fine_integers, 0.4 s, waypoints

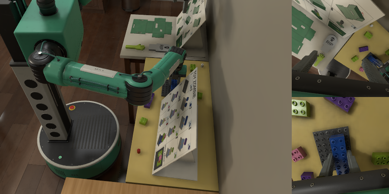R 634 -47 48, 2 7 -100, 100 -9 1, 31. L 664 272 325, -1 0 -100, 35 -94 0, 110. Camera 486 -1036 1061, 0 66 -75, 100 0 0
63363,-4712,4779,-22929,-20924,-913,3074,66406,27163,32513,30879,5591,-94,11000

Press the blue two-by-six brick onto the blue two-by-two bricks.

63363,-4709,2979,-22922,-20913,-887,0,66423,27200,32485,30910,5447,-75,11000
